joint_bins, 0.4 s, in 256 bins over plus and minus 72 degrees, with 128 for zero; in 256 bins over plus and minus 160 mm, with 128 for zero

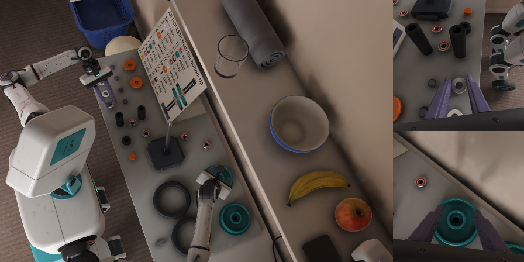R joints 88 32 -101 89 -112 44 34, 630 -66 90, 51 34 -79, 56 -83 0, 67. L joints -38 58 40 103 -77 88 -82, 307 419 49, 17 -59 -79, -96 -28 0, 32. Torso joints 347. Base. Camera 186 -373 1586, 26 32 -91, 92 -38 13

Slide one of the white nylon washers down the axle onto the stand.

128 128 128 128 128 128 128 134 131 134 136 146 133 128 157 44 128 128 128 128
